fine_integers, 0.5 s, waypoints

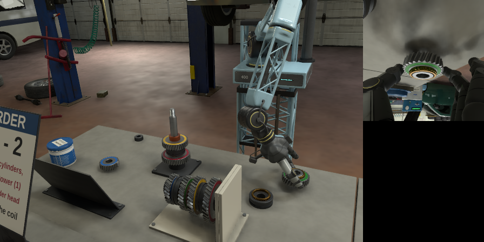R 632 267 968, -20 53 -82, -94 -35 0, 88, tips 0 -58 176, 30 108 169, 0 53 178, -30 104 173. Base. Camera 1664 372 1628, -81 -44 -40, -45 89 -7
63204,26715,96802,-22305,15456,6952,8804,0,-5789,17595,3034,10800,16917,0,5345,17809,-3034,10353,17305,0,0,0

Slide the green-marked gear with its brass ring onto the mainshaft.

64037,18391,105966,-20576,17206,6392,7309,0,-2467,17114,3034,9786,17558,0,345,16509,-3034,10766,17056,-2,0,-1
